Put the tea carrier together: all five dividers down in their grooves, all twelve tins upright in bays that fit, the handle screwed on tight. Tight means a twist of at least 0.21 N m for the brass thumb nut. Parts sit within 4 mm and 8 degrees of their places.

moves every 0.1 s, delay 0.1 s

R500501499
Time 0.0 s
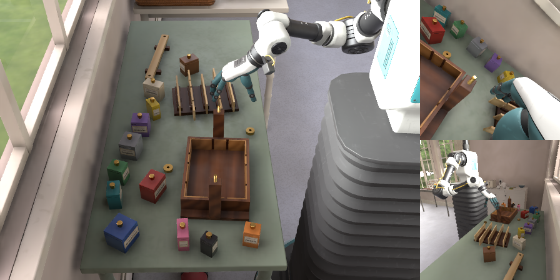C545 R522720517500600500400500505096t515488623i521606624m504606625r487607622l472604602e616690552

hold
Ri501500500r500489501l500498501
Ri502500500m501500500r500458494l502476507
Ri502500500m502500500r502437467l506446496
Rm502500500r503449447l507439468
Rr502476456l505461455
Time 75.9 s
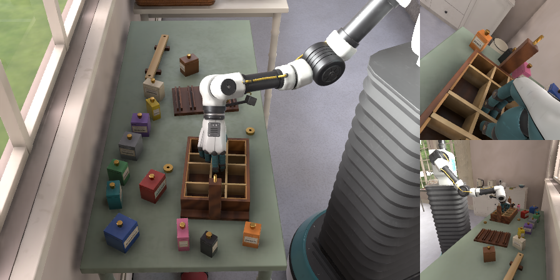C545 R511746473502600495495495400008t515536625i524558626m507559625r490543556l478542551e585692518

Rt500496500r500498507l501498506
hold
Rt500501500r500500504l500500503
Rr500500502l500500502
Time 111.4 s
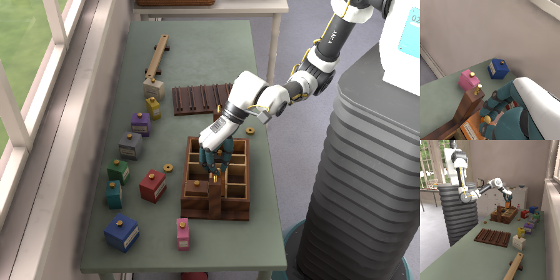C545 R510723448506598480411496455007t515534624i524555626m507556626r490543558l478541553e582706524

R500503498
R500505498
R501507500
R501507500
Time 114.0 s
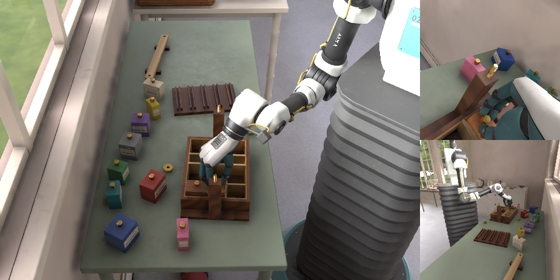C545 R510736448504599485411497455012t515532625i525558626m507559626r490543558l478541553e588708520

Ri499504500m499506500r500500504l501499505
Rt500501500m499500500r500500504
R500500499t500501500i500499500m500498500l500500503
Rr500500502
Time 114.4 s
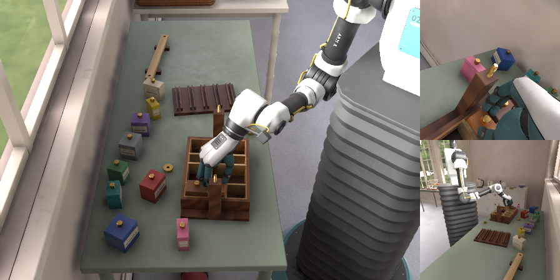C545 R510737448504599485411497455024t515528624i524565626m506567625r490541563l479539557e588708520

Rr500500502l500500502
R500499499
R500492499r500499501
R497485499500498500500
R483484495501493501500
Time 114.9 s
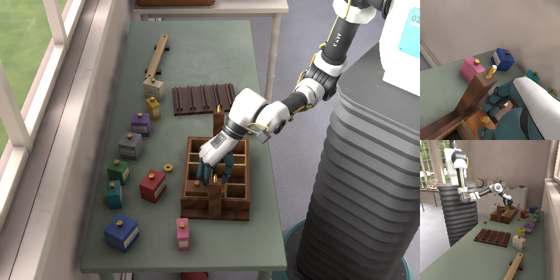C545 R510735448504599485411497455022t515528624i524565626m506565625r490541566l479539560e587707520

R468488490503488502500
R461494485504484503500
R462498481504482503500
R469500476503481503500
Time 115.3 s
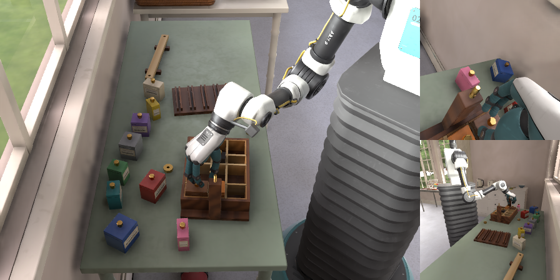C545 R502730446504599487416496446022t515528624i524565626m506565625r490540566l479539560e573705519

R475500471503481503500
R483500467502481504500
R488500464502482504500
R494500460502482504500
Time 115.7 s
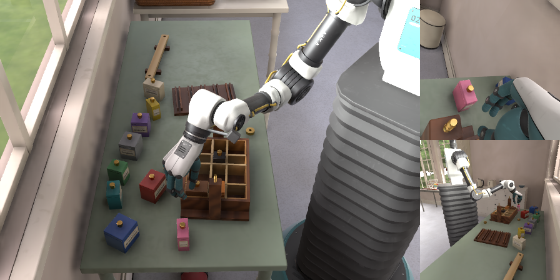C545 R489730435503600493435497424022t515528624i524565626m506565625r490540566l479539560e562702507

R499502458502483504500
R502508465501487503500
R503513477501492502500
R503511490
